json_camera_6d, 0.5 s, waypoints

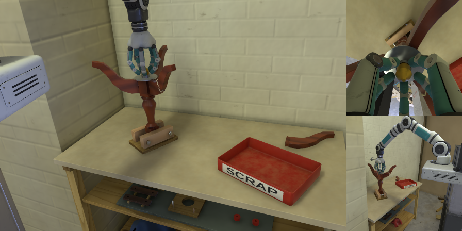R -109 -177 1114, 8 90 42, 59 30 -75, 38, tips 0 -27 147, 25 -8 147, 16 22 147, -16 22 146, -25 -8 147. Base. Camera 626, -8 -90 -42
{"arm": {"position": [-0.109, -0.177, 1.114], "rotation": [0.804, -0.310, 0.507, 0.589, 0.300, -0.750], "gripper": 0.038, "thumb": [0.000, -0.027, 0.147], "index": [0.025, -0.008, 0.147], "middle": [0.016, 0.022, 0.147], "ring": [-0.016, 0.022, 0.146], "little": [-0.025, -0.008, 0.147]}, "base": [0.000, 0.000, 0.000]}

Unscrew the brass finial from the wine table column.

{"arm": {"position": [-0.109, -0.177, 1.114], "rotation": [0.978, 0.013, -0.206, -0.191, 0.433, -0.881], "gripper": 0.038, "thumb": [0.000, -0.028, 0.146], "index": [0.026, -0.009, 0.146], "middle": [0.016, 0.022, 0.146], "ring": [-0.016, 0.022, 0.147], "little": [-0.026, -0.008, 0.146]}, "base": [0.000, 0.000, 0.000]}
